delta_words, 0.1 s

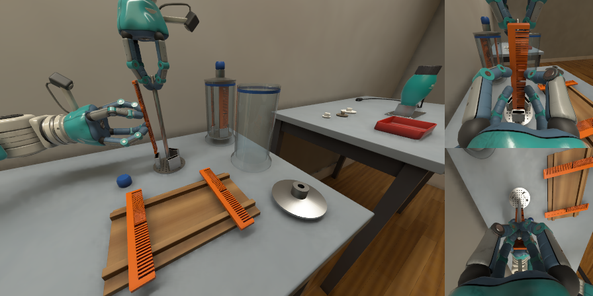R -142 26 336, -1 100 0, -47 0 -88, 4, tips 0 -7 123, 8 0 123, 0 10 123, -9 0 123. L -181 101 321, 95 -5 30, 18 -70 -69, 31, tips 0 20 122, 24 0 122, 0 -24 122, -23 0 122. Base. Head -18 28. Camera 231, 0 47 88, 100 0 0

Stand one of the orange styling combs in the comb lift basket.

R down 3 tipaway 0 close 4t500516490i478501485m500476483r523501484 L right 3 down 6 away 2 tipnear 1 tipleft 2 close 15t500486493i479500489m500522489r522500488 B500500500
